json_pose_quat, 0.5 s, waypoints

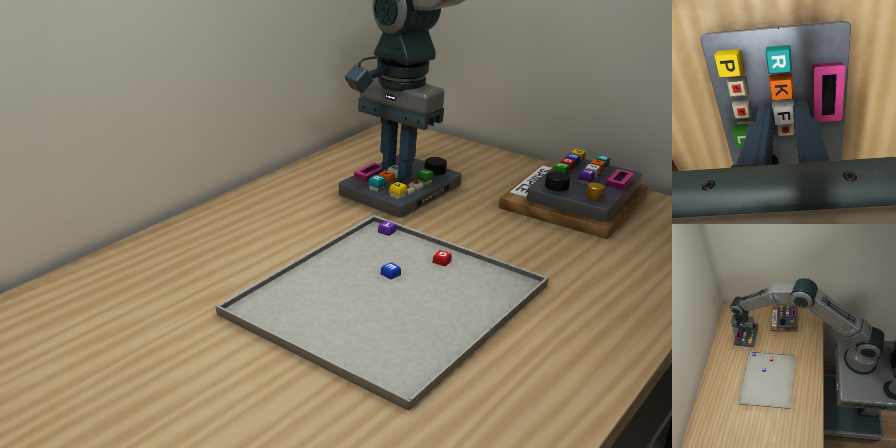R 673 -131 861, 0 1 -100, 100 -3 0, 17. Base. Camera 81 780 1318, 54 -71 -45, -79 -62 2
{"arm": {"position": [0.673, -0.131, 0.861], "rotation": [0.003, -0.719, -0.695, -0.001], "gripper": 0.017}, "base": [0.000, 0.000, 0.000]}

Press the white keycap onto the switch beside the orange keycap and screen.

{"arm": {"position": [0.672, -0.131, 0.851], "gripper": 0.007}}
